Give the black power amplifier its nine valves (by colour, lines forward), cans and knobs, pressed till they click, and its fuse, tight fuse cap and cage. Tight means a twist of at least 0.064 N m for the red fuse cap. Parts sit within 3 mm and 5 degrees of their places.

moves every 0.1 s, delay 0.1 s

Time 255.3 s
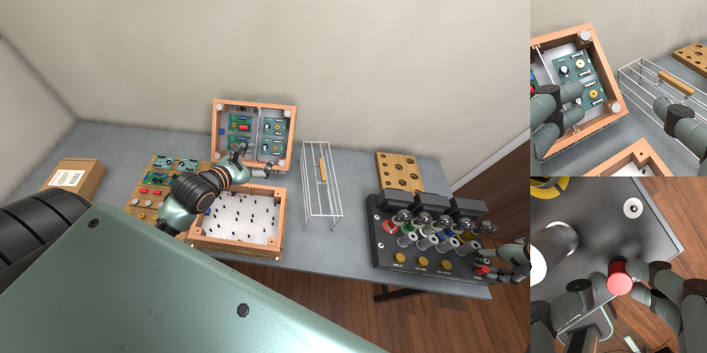C556 R665676285500600500572500431017t500481645i512514646m488517647e607606231 L493622350557538573576510436059t500539646i512463647m488463647e413623246

Rt500493500
Rt500496501
hold
hold
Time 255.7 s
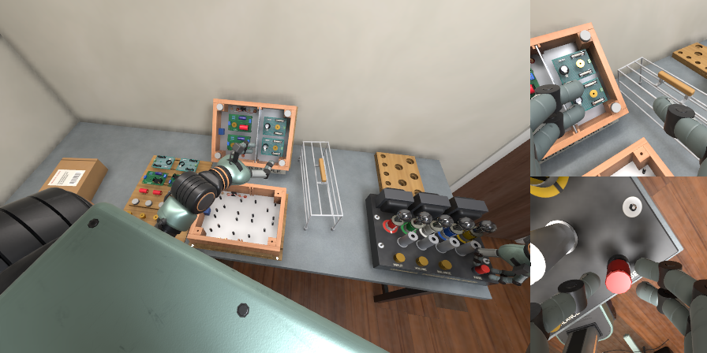C556 R665676285500600500572500431031t500475645i512522646m488523647e608605231 L493622350557538573576510436059t500539646i512463647m488463647e414623246

hold
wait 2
R499497499500497500500
R499494499500478500500
R499491499500457500500
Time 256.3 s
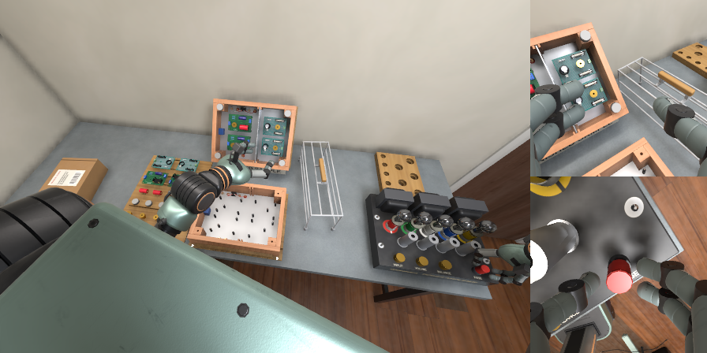C556 R665676285500600500575500434031t500475646i512523646m488524647e608605231 L493622350557538573576510436059t500539646i512463647m488463647e414623246

R498489499500446500500
R498488498500444500500
R499487498500443500500
R500488498500443500500
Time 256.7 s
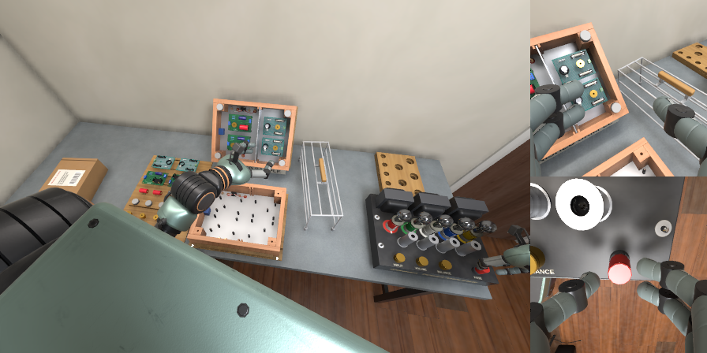C556 R665672285500600500600500504031t500475646i512523646m488524647e608606230 L493622350557538573576510436059t500539646i512463647m488463647e414623246

R500492499500443500500
R499496499500443500500
R499498499500443500500
R500499499500443500500
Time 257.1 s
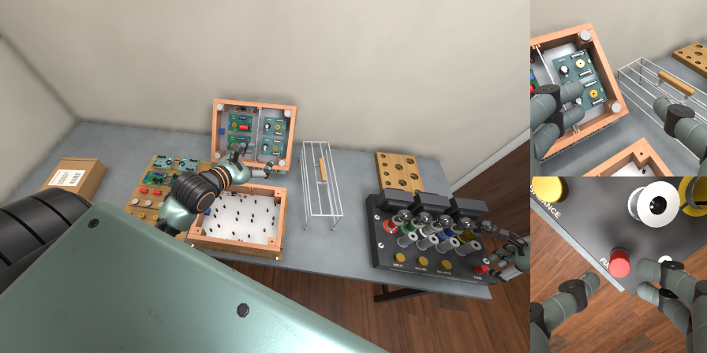C556 R665669285500600500566500575031t500475646i512523646m488524647e609605229 L493622350557538573576510436059t500539646i512463647m488463647e414623246

R500499499500443500500
R500499499500442500500
R499499499500443500500
R500499499500443500500
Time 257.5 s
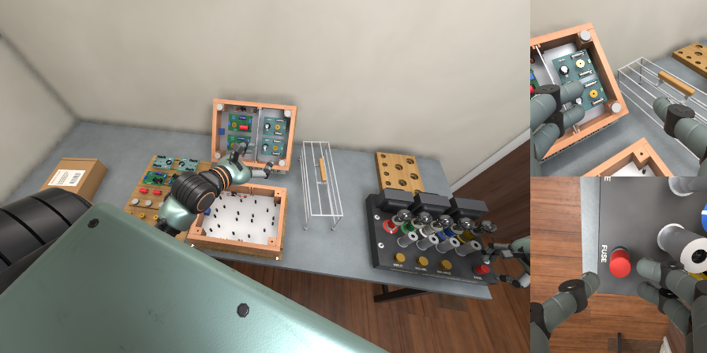C556 R665670285500600500492500600031t500475646i512523646m488524647e609605229 L493622350557538573576510436059t500539646i512463647m488463647e414623246

R500501500500443500500
R500504500500443500500
R499508500500443500500
R499511500500443500500
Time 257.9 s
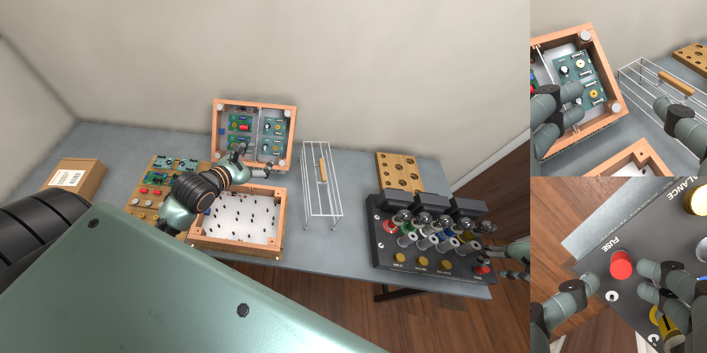C556 R665671285500600500422500562031t500475646i512523646m488524647e609605229 L493622350557538573576510436059t500539646i512463647m488463647e414623246

R499510500500444500500
R499509500500442500500
R499506500500443500500
R499504500500447500500t500504500i500497501m500496500
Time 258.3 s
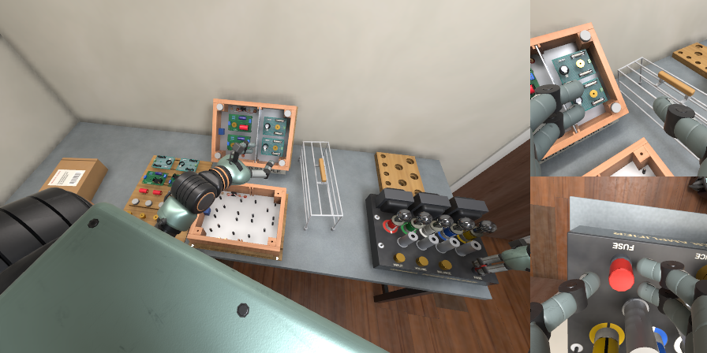C556 R665676285499600500401499487031t500475646i512523646m488524647e608605231 L493622350557538573576510436059t500539646i512463647m488463647e414623246

R499501500500465500500t500505500i500496501m500495500
Rt500505500i500496500m500495500
Rt500505500i500494500m500495500
Rt500505500i500494500m500495500
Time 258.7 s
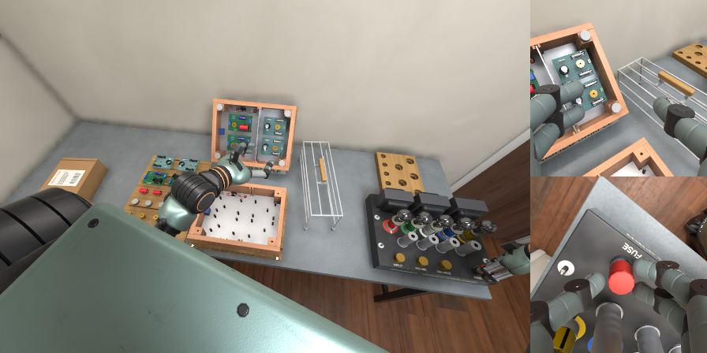C556 R665676285500600499414499449022t500480646i512520647m488519647e608605232 L493622350557538573576510436059t500539646i512463647m488463647e414623246

Rt500505500i500495500m500495500
Rt500501500i500494500m500499500
Rt500508497i500494498m500494498
Rt500523488i500482492m500482492
Rt500535478i500473485m500472485
Rt500529483i500478489m500476489
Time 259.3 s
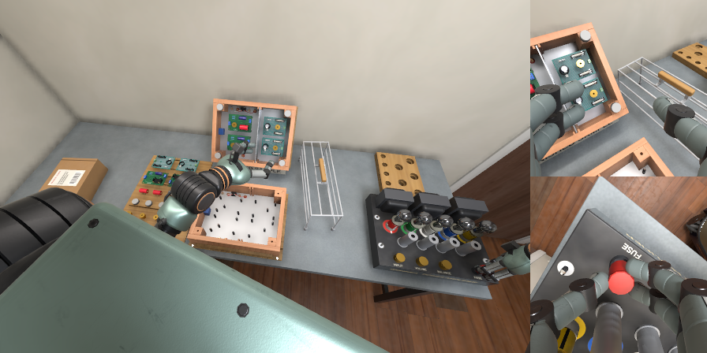C556 R665677285500600499414499449013t500484645i512514647m488515647e608605232 L493622350557538573576510436059t500539646i512463647m488463647e414623246

Rt500527485m500477490
hold
Ri500480490
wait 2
R498497499501522499500
R499498499500544499500
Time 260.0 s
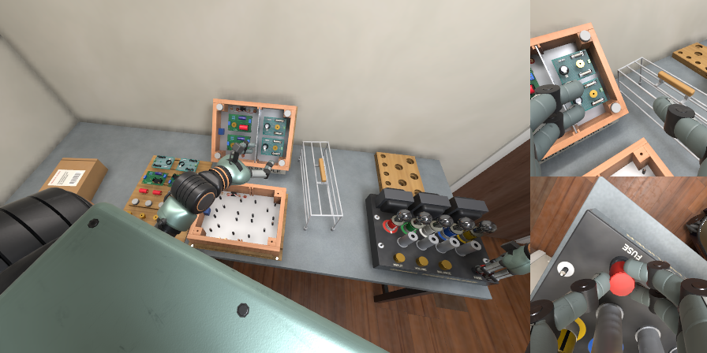C556 R665677285499600499414499449011t500486644i512512646m488515646e608605232 L493622350557538573576510436059t500539646i512463647m488463647e413623246

R499498499500556500500
R499497499500556500500t500530482i500477488m500474487
R499498499500557499500t500527485i500480490m500477489
R499498499500556499500t500530482i500477488m500474487
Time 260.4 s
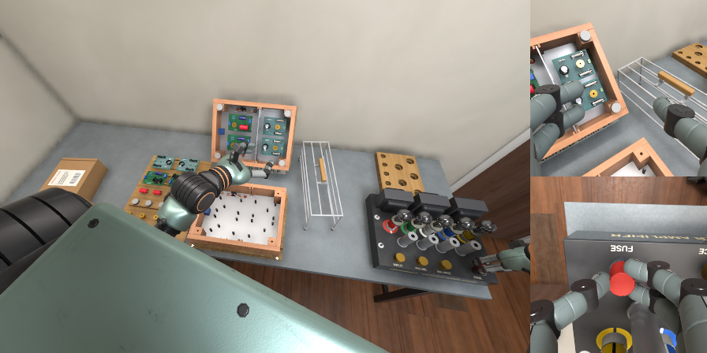C556 R665677285499600500401499516011t500486644i512512646m488515646e608605232 L493622350557538573576510436059t500539646i512463647m488463647e413623246

R499497500500557499500t500529484i500478490m500475489
R499497500500556500500t500532480i500476487m500473486
R499498500500557500500t500535477i500473485m500470484
R500498500500556499500t500536475i500471484m500468483
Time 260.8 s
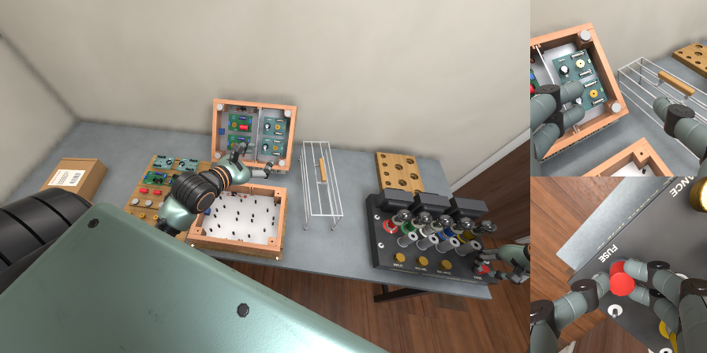C556 R665677285500600500443500582011t500486644i512512646m488515646e608605231 L493622350557538573576510436059t500539646i512463647m488463647e414623246

R500497500500556499500m500469483
R500497500500556499500
R500497500500556499500
R500497500500557499500
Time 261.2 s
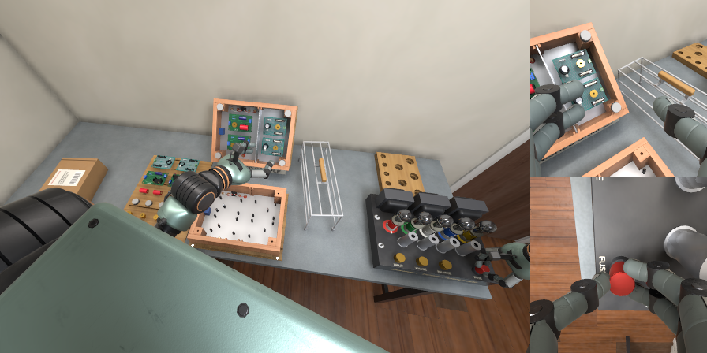C556 R665677285500600500519500598010t500486644i512512646m488514646e608606231 L493622350557538573576510436059t500539646i512463647m488463647e414623246

R501497500500556500500
R501497500500556500500
R501497499500556499500
R501497499500556499500
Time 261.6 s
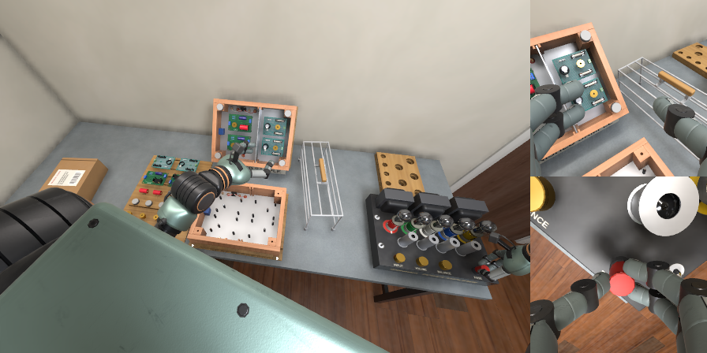C556 R664677285499600500584501555010t500486644i512512646m488514646e607606231 L493622350557538573576510436059t500539646i512463647m488463647e414623246

R501497499500556500500
R501497499500558500500
R501497499499557500500
R501497498499552500500
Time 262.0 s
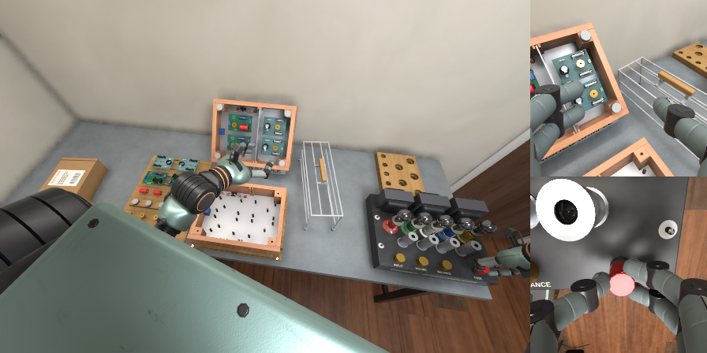C556 R664677285500600500597500477010t500486644i512512646m488514646e607606231 L493622350557538573576510436059t500539646i512463647m488463647e414623246

R500497498500533500500
hold
R500497497500503500500
hold
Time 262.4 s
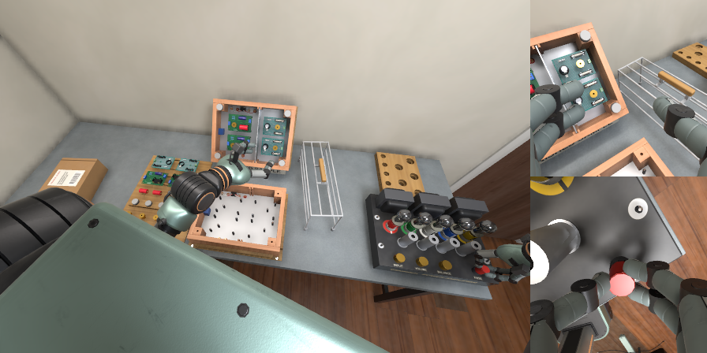C556 R664677285500600500575500434010t500486644i512512646m488514646e607606231 L493622350557538573576510436059t500539646i512463647m488463647e413623246

hold
Rt500529483i500478489m500476488
Rt500510496i500492497m500491497
Rt500499500i500501500m500501500
Rt500498500i500502500m500502500
Rt500498500i500503500m500503500
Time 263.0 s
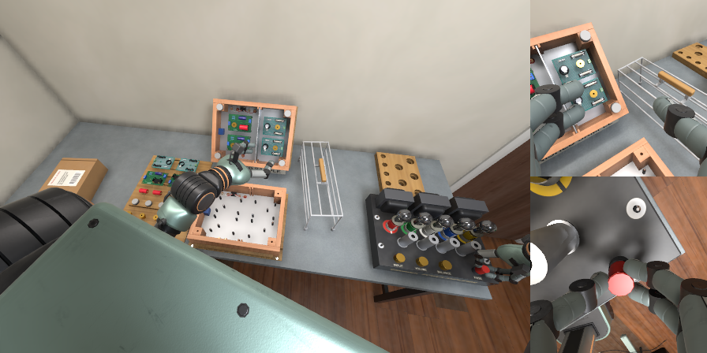C556 R665677285500600500574500433013t500484645i512513646m488515646e607605231 L493622350557538573576510436059t500539646i512463647m488463647e413623246

Rt500498499i500504500m500504500
Rt500494500i500509500m500506500
Rt500493500m500505500
Rt500495500m500504500
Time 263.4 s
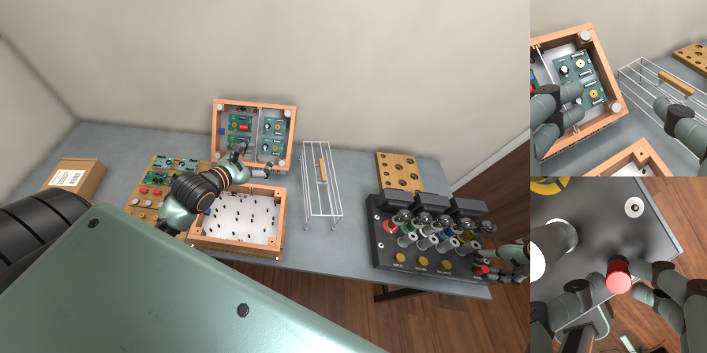C556 R665677285500600500574500433022t500479645i512518646m488519646e608605231 L493622350557538573576510436059t500539646i512463647m488463647e414623246

Rt500499500
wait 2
R499498500
hold
R499497499500496500500
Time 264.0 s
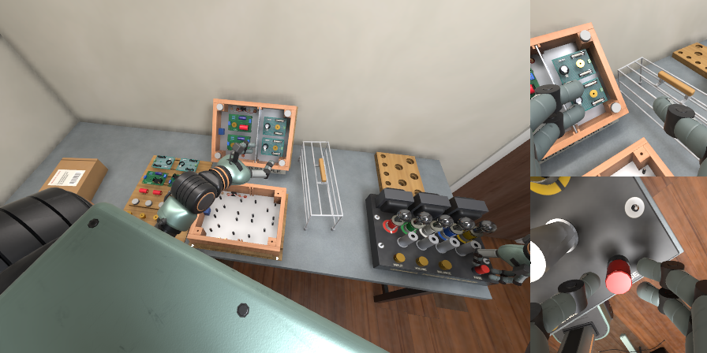C556 R665677285500600500574500433031t500475645i512523646m488523646e608605231 L493622350557538573576510436059t500539646i512463647m488463647e414623246

R498494499500477500500
R498491499500457500500
R499489499500447500500
R499488498500444500500
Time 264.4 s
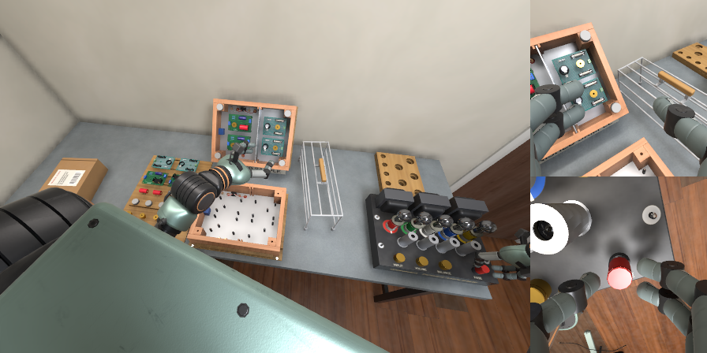C556 R665674285500600500595500468031t500475645i512523646m488523646e608606231 L493622350557538573576510436059t500539646i512463647m488463647e414623246

R499488498501444500500
R499489498500444500500
R500492498500443500500
R500495499500444500500
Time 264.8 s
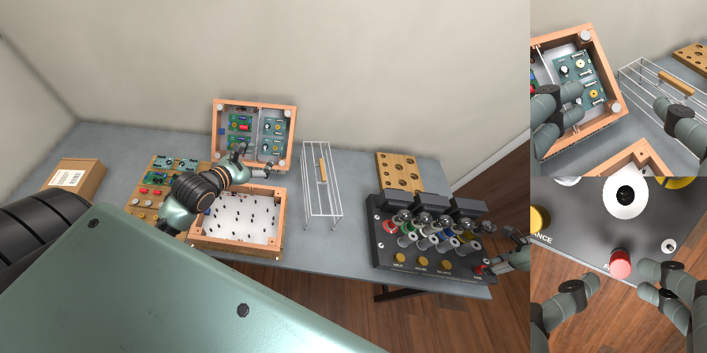C556 R665670285500600500589500545031t500475645i512523646m488523646e608606229 L493622350557538573576510436059t500539646i512463647m488463647e414623246

R500498499500443500500
R499499499500443500500
R499499499500444500500
R500499499500443500500
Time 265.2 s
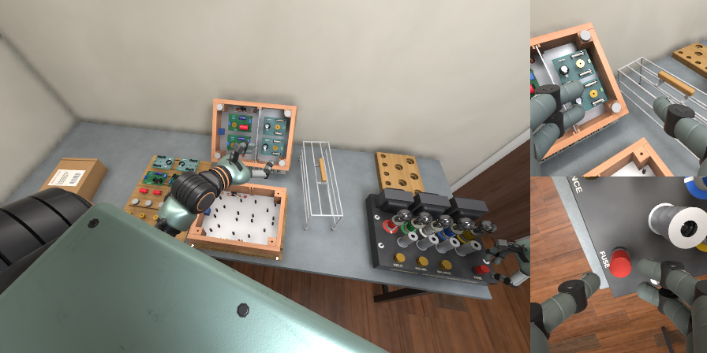C556 R665670285500600500529500596031t500475645i512523646m488523646e609605228 L493622350557538573576510436059t500539646i512463647m488463647e414623246

R500499500500444500500
R500499500500444500500
R499501500500444500500
R499505500500443500500
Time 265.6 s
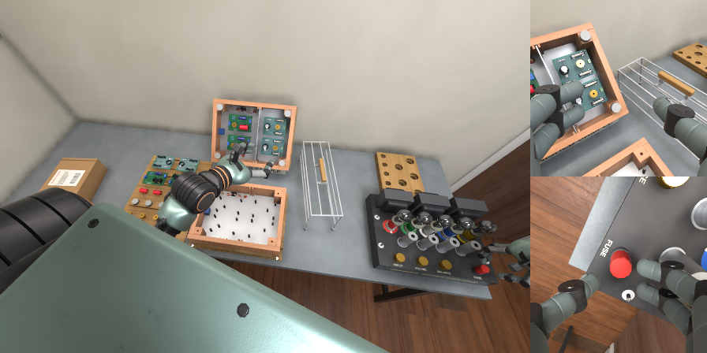C556 R665670285500600500453500588031t500475645i512523646m488523646e609605229 L493622350557538573576510436059t500539646i512463647m488463647e414623246

R499508500500443500500
R500510500500443500500
R500510500500443500500
R499508500500444500500
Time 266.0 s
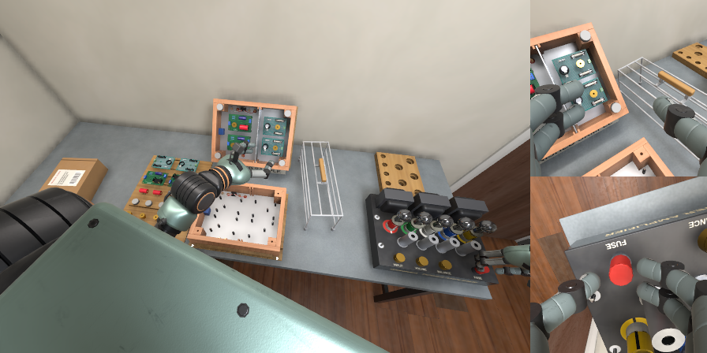C556 R665674285500600500404500526031t500475645i512523646m488523646e608605230 L493622350557538573576510436059t500539646i512463647m488463647e414623246

R499506500500444500500
R499504500500447500500t500503500i500497500m500497500
R499502500500465500500i500496500m500496500
R498499499500486500500t500504500m500496500
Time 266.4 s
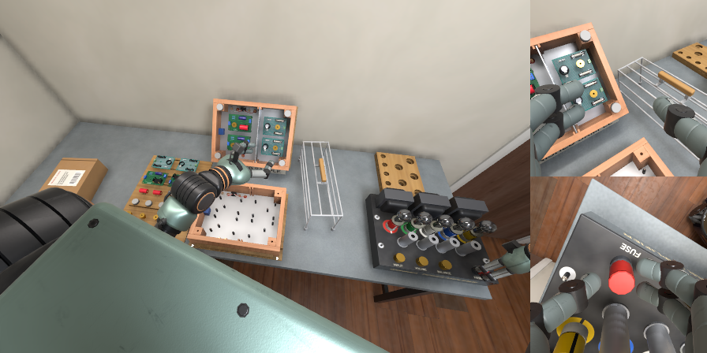C556 R665677285500600499412499453028t500477645i512522646m488522646e608605232 L493622350557538573576510436059t500539646i512463647m488463647e414623246

Rt500504500i500496500m500496500
R499499499i500496500m500496500
Rt500504500i500496500m500496500
Ri500496500m500496500
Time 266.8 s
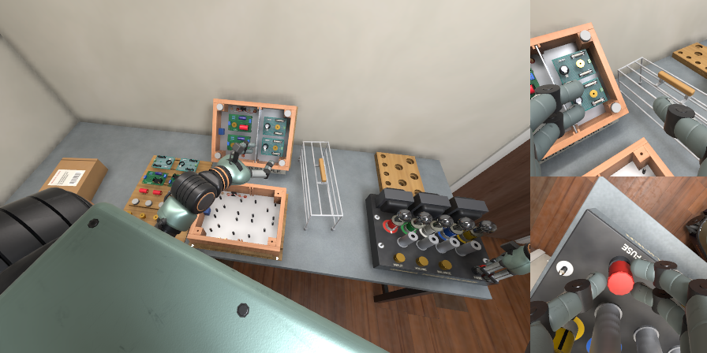C556 R665677285500600499415499448019t500481645i512518646m488517646e608605232 L493622350557538573576510436059t500539646i512463647m488463647e414623246

Rt500504500i500496500m500499500
Rt500499500i500496500m500501500
Rt500513494i500490496m500489495
Rt500527486i500480491m500477490
Rt500528485i500479490m500477490
R499498499
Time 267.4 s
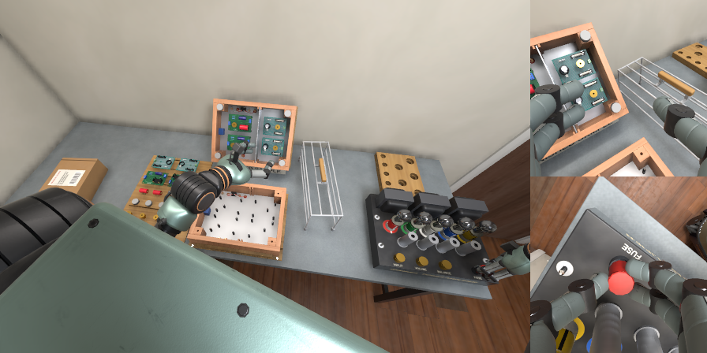C556 R665677285499600499414499448013t500485644i512514646m488515646e608605232 L493622350557538573576510436059t500539646i512463647m488463647e414623246

Ri500479490m500478490
Rt500527485m500477490
Rt500528484i500478489
Rm500476489
Rt500529483i500477489
Rt500530482i500477488m500475488
R499498499501504499500t500531481i500476488
R499498499501523499500i500475487m500474487
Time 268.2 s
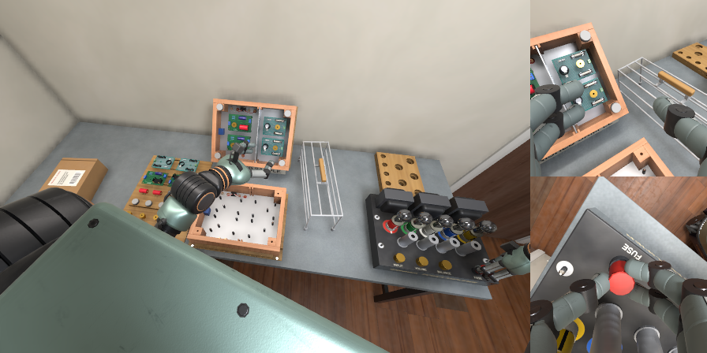C556 R665677285499600499414499448011t500485644i512513646m488514646e608605232 L493622350557538573576510436059t500539646i512463647m488463647e413623246

R499498498500543500500t500532480m500473487
R499498498500553500500i500474486
R499498498500556500500t500534477i500472485m500472485
R499498499500556499500t500535477m500471485
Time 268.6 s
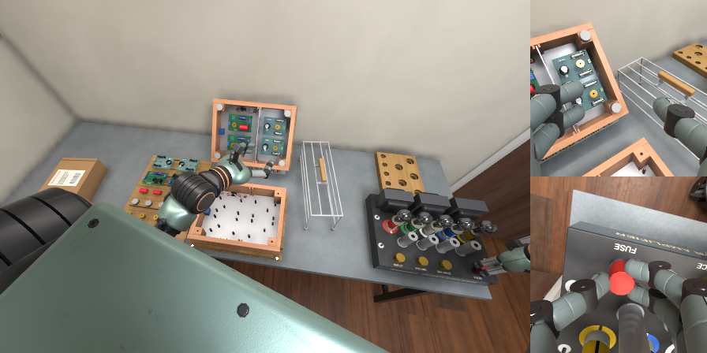C556 R665677285499600500400499496011t500486644i512513645m488514646e608605231 L493622350557538573576510436059t500539646i512463647m488463647e413623246

R499498499500557499500
R499498499500556499500i500471484
R499498499500556500500
R499498499500557500500
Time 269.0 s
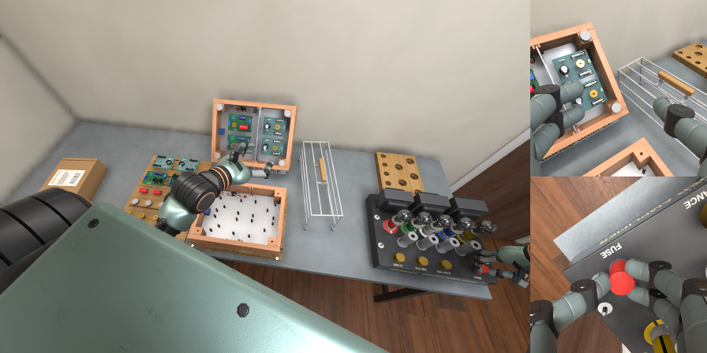C556 R665677285500600500427500568011t500486644i512513645m488514645e608605231 L493622350557538573576510436059t500539646i512463647m488463647e414623246

R499498499500557500500
R499498499500557499500
R499498500500556499500
R499498500500556500500
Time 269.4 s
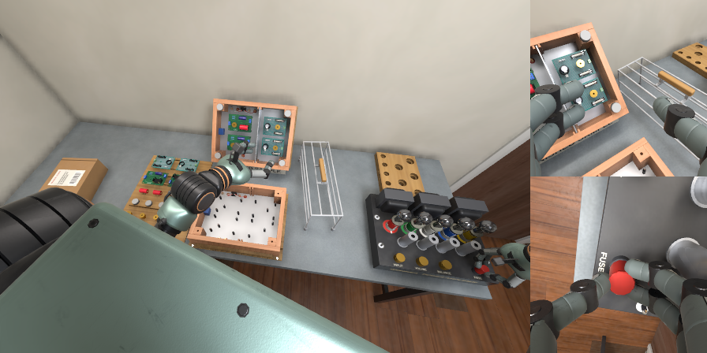C556 R665677285500600500499500600011t500486644i512513645m488514645e608606231 L493622350557538573576510436059t500539646i512463647m488463647e414623246

R500498500500557500500
R500498500500556500500
R500498500500557500500
R500498500500557500500
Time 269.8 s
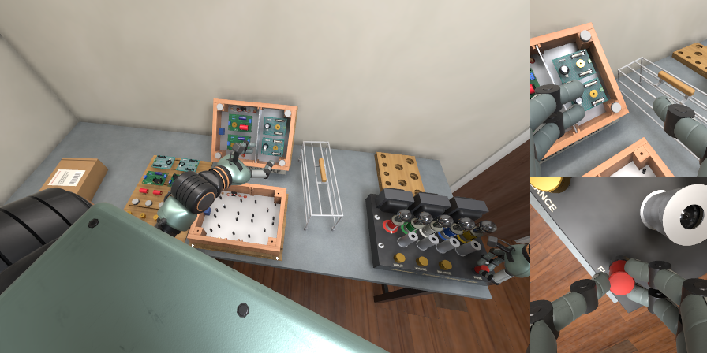C556 R665677285500600500571500571011t500486644i512513645m488514645e608606231 L493622350557538573576510436059t500539646i512463647m488463647e414623246

R500498500499556500500
R500498500499557500500
R501498499500557500500
R501498499500556500500
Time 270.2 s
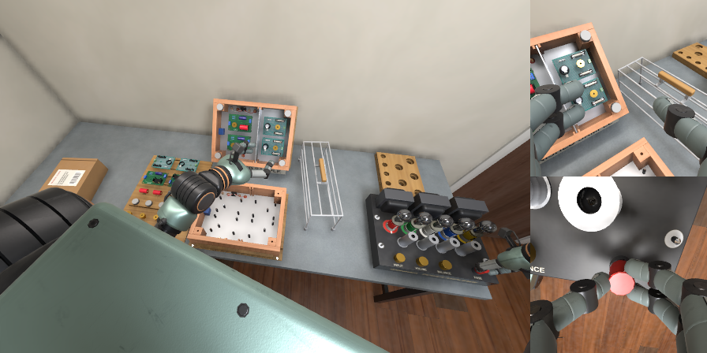C556 R664677285500600500600500498011t500486644i512513645m488514645e607606231 L493622350557538573576510436059t500539646i512463647m488463647e414623246

R501498499500553500500
R500498499500535500500
R500498498500515500500
hold
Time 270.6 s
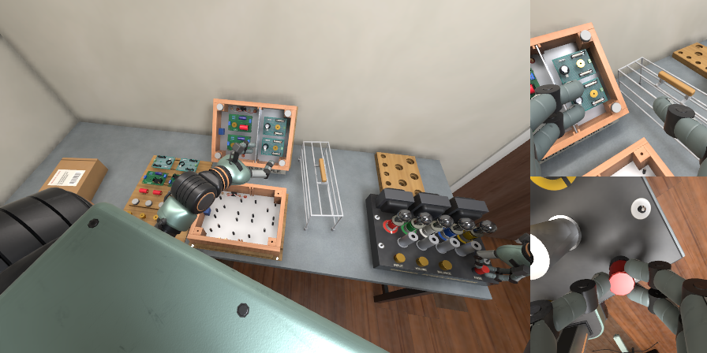C556 R664677285500600500576500435011t500486644i512513645m488514645e607606231 L493622350557538573576510436059t500539646i512463647m488463647e414623246

hold
Rt500528484i500478489m500478490
Rt500510496i500492497m500492497
R500497498t500499500i500501500m500501500
Rt500498500i500502500m500502500
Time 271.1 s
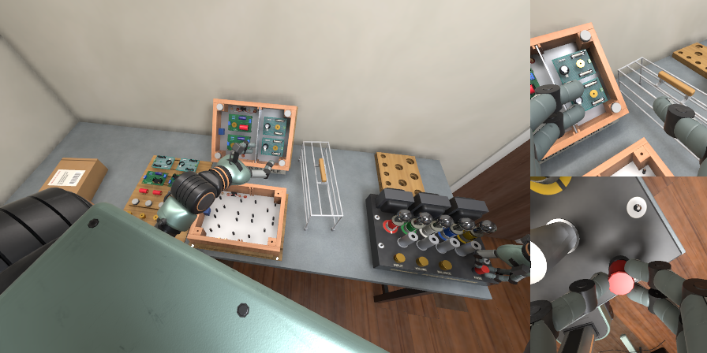C556 R665677285500600500574500433013t500484644i512513646m488514646e607606231 L493622350557538573576510436059t500539646i512463647m488463647e414623246

Rt500498500i500503500m500503500
Rt500498499i500504500m500504500
Rt500495500i500508500m500506500
Rt500494501i500507501m500506501
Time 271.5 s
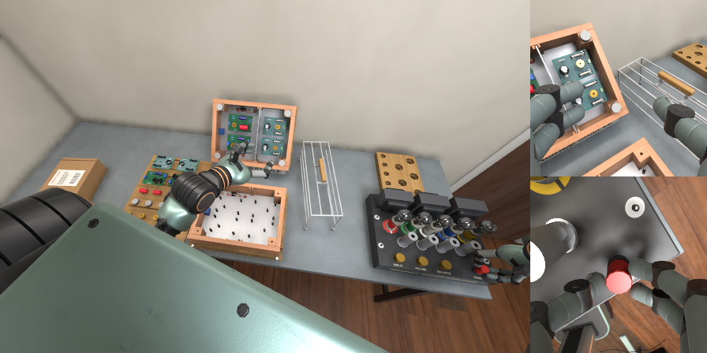C556 R665677285500600500574500433020t500480644i512517646m488518646e608605231 L493622350557538573576510436059t500539646i512463647m488463647e414623246

hold
Rt500498501
hold
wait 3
R499498499500496499500
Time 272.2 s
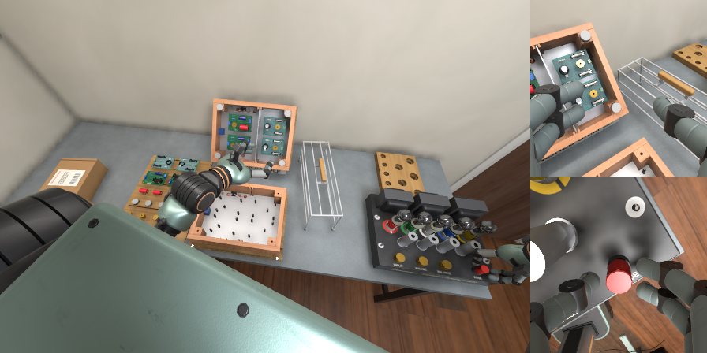C556 R665677285499600500574500433031t500475646i512523647m488523647e608605231 L493622350557538573576510436059t500539646i512463647m488463647e414623246

R499494499500478499500
R499491499500457500500
R499488499500446500500
R499488499500445500500
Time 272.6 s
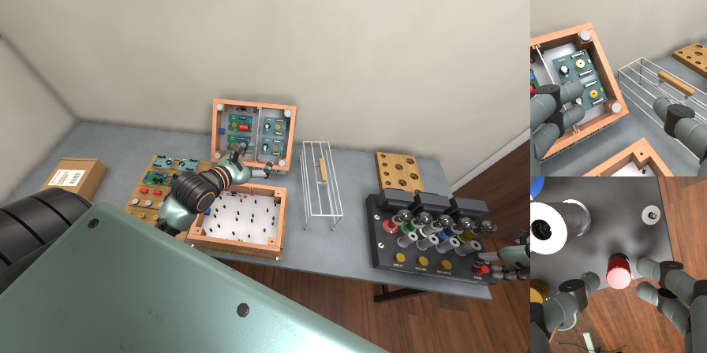C556 R665675285500600500594500467031t500475646i512523647m488523647e608606231 L493622350557538573576510436059t500539646i512463647m488463647e414623246

R499487498500443500500
R499488498500444500500
R499492498500443500500
R500496499500444500500
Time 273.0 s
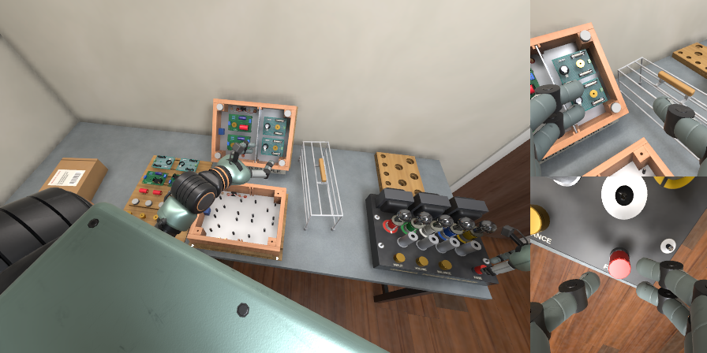C556 R665670285500600500589500545031t500475646i512523647m488523647e608606229 L493622350557538573576510436059t500539646i512463647m488463647e414623246

R500499499500443500500
R500499499500444500500
R499499499500445500500
R499499499500445500500
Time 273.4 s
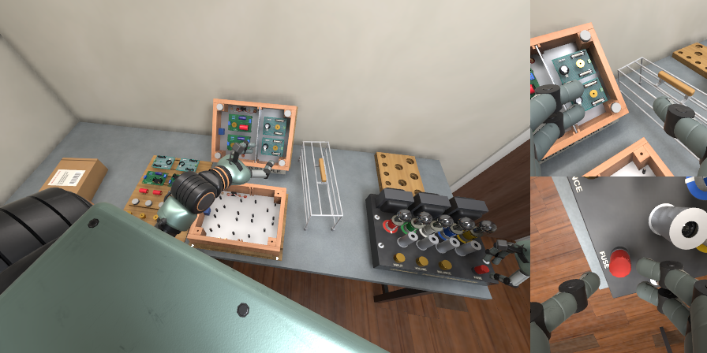C556 R665670285500600500530500596031t500475646i512523647m488523647e609606228 L493622350557538573576510436059t500539646i512463647m488463647e414623246

R500499500500443500500
R500499500500443500500
R500501500500443500500
R499505499500443500500
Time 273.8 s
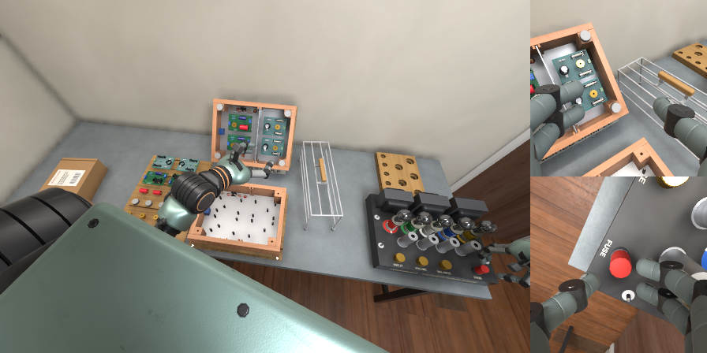C556 R665670285500600500452500588031t500475646i512523647m488523647e609605229 L493622350557538573576510436059t500539646i512463647m488463647e414623246

R499508500500443500500
R499510500500444500500
R500509500500445500500
R499508500500444499500
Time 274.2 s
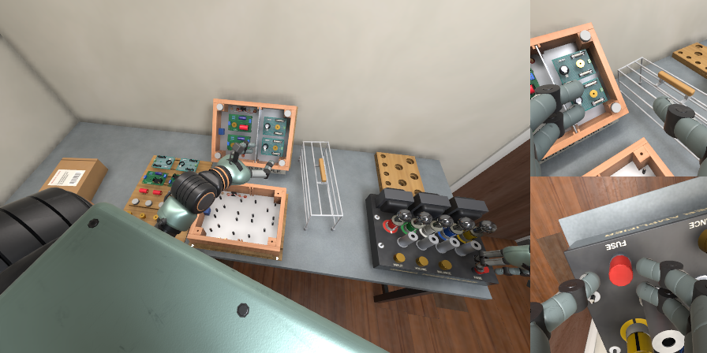C556 R665674285499600500404499526031t500475646i512523647m488523647e608605230 L493622350557538573576510436059t500539646i512463647m488463647e414623246

R499506500500444499500
R498505500500447500500t500505500i500496500m500496500
R499501500500467500500i500495500m500495500
R499499500500486500500t500506500i500495500m500495500
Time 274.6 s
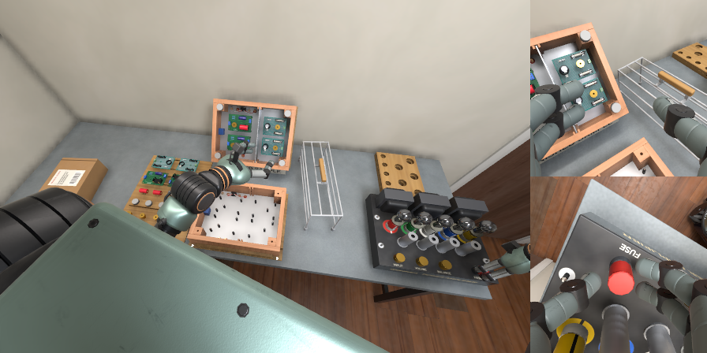C556 R665677285500600500412500453027t500478646i512521647m488521647e608605232 L493622350557538573576510436059t500539646i512463647m488463647e414623246

Rt500506500i500495500m500495500
R499499499t500505500i500495500m500495500
Rt500505500i500495500m500495500
Rt500501500i500499500m500499500
Rt500516493i500489495m500488495
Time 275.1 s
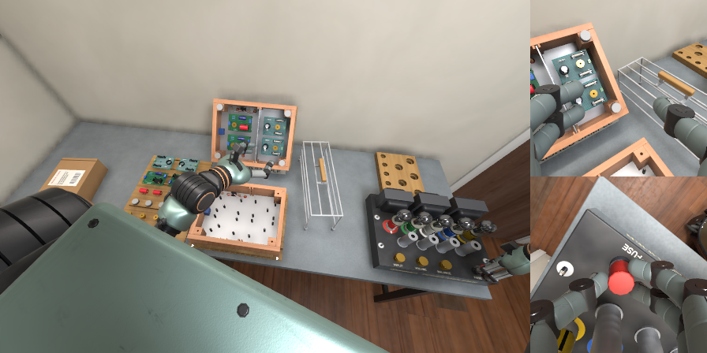C556 R665677285500600500414500449016t500483646i512516647m488516647e608605232 L493622350557538573576510436059t500539646i512463647m488463647e414623246

Rt500531482i500477489m500476488
Rt500539472i500470483m500468482
Rt500538473m500469483
Rt500537474i500472485
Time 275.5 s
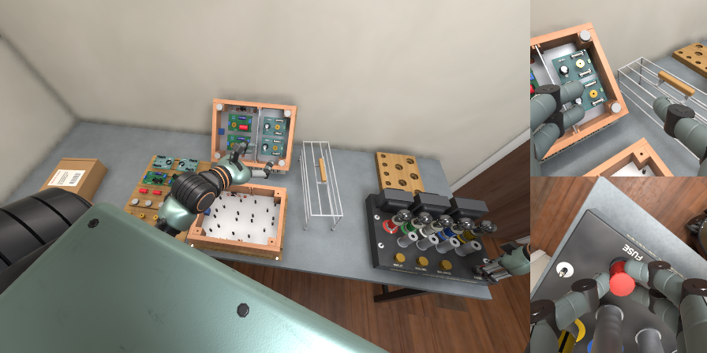C556 R665678285500600499414499449010t500486645i512513645m488515646e607605232 L493622350557538573576510436059t500539646i512463647m488463647e413623246

hold
hold
R498497499500522499500
R499497498500545499500
R499497498501556499500
